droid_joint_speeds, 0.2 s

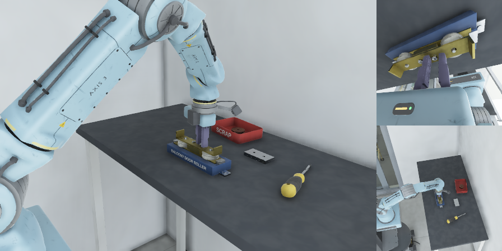R joints 22 40 42 98 -50 64 -154, 583 53 64, 0 0 -100, -18 -98 0, 17. Torso joints 433. Base. Camera 9 -577 412, 60 73 -33, 77 -63 1

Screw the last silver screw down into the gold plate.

[0.03, 0.06, 0.12, -0.03, -0.13, 0.07, -0.67, 0.88, 0.000, 0.000, 0.000, 0.00]
